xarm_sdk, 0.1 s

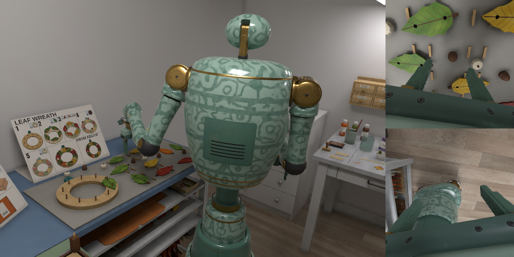R 362 -196 789, 0 0 -100, 0 -100 0, 110. L 189 527 886, -1 0 -100, 83 -56 -1, 65. Base. Camera -1131 -106 1530, 92 22 -33, 25 -97 6
right.set_servo_cartesian([362.0, -195.8, 788.7, 180.0, 0.0, 0.0])
right.set_gripper_position(850)
left.set_servo_cartesian([189.0, 526.8, 885.9, -179.5, 0.4, 56.0])
left.set_gripper_position(502)
base.move(0.0, 0.0, 0.0)

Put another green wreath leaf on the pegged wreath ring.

right.set_servo_cartesian([361.9, -195.7, 788.7, 180.0, 0.0, 0.0])
left.set_servo_cartesian([244.0, 512.9, 886.5, -179.7, 0.0, 57.5])
base.move(0.1, -0.1, 0.0)
